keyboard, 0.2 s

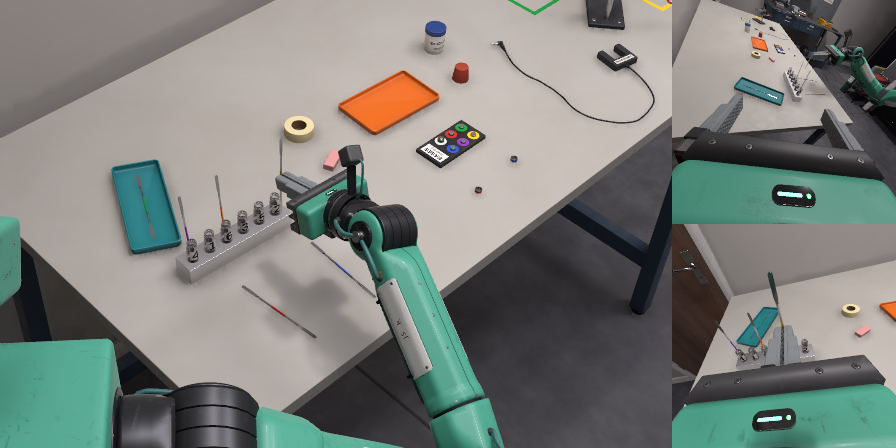R -37 1112 1194, -64 26 73, 75 0 66, 2. L -524 1049 1146, 90 27 34, 39 -17 -91, 110. Camera 1275, 2 71 71, 100 -3 0

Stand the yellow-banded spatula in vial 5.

R> a9 f2 w11 x2
